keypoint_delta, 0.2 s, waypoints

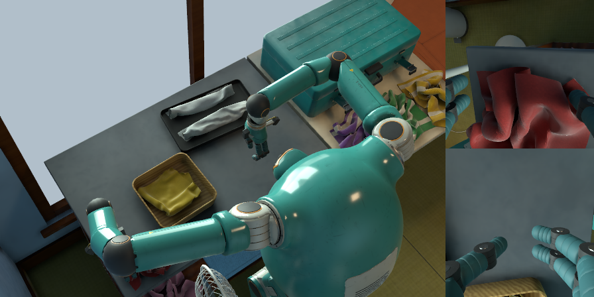R 137 1552 950, 2 100 -4, 52 -4 -85, 26, tips 0 -22 145, 12 21 146, -12 21 147. L -274 1646 593, 18 93 -32, -49 36 79, 108, tips 0 62 146, 12 -62 147, -12 -62 147. Base. Camera 2466, 2 85 52, 100 -2 0

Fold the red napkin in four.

R500500500497500504502500496t500499500i500500500m500500500 L495504513498502503502498496t500503500i500500500m500500500 B500500500
